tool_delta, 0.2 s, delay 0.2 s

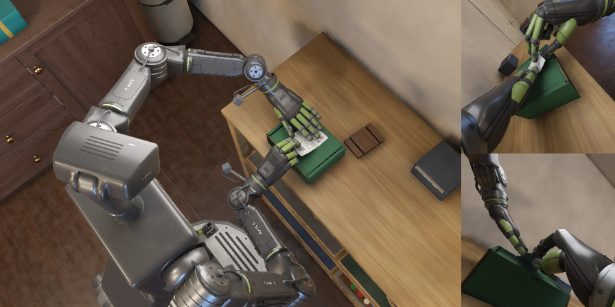R -4 1357 563, 70 42 59, 31 -91 27, 0, tips 15 42 124, 24 53 125, 6 53 125, -10 43 56, -22 42 51. L -13 1415 664, 14 99 -8, -70 15 69, 31, tips 56 -104 74, 27 -144 95, 5 -155 100, -18 -145 97, -40 -123 85. Base. Camera 1450, -13 92 37, 99 14 0

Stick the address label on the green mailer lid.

R500500500t501509497i499494497m499496497r500500500l501499501 L502503511499500500498t500500500i500501501m499502502r500500500l500500500 B500500500
